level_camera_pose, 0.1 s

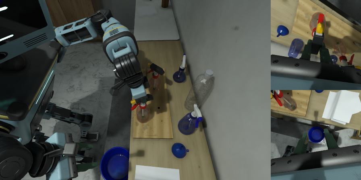R -158 453 85, 46 87 19, 39 0 -92, 44. L 9 511 326, 23 97 4, -22 1 98, 22. Base. Camera 720, -4 81 58, 100 5 0
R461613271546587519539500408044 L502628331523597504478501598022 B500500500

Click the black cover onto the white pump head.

L502630332523597504478502598000
